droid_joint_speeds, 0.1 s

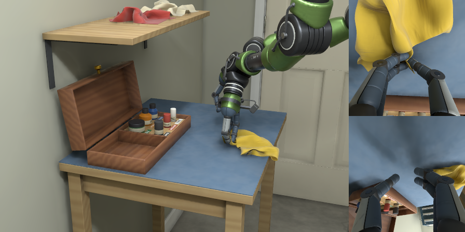R joints 1 -22 98 -1 -33 -152, 384 -186 66, 10 29 -95, -93 37 1, 31, tips 0 -25 146, 12 23 146, -12 23 146. L joints -52 6 65 -27 -99 -41, 337 -26 23, 3 -3 -100, 11 99 -3, 0, tips 0 7 143, 12 -4 146, -12 -3 144. Torso joints 839. Base. Camera 92 1270 559, 30 -90 -33, -95 -31 0

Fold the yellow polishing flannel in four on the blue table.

[0.00, 0.00, 0.00, 0.00, 0.00, 0.00, 0.76, 0.000, 0.000, 0.000, 0.000, 0.000, 0.000, 0.000, 0.000, 0.000, -0.04, -0.13, 0.30, -0.16, -0.07, -0.20, 1.00, 0.000, 0.000, 0.000, 0.000, 0.000, 0.000, 0.000, 0.000, 0.000, 0.000, 0.000, 0.000, 0.00]
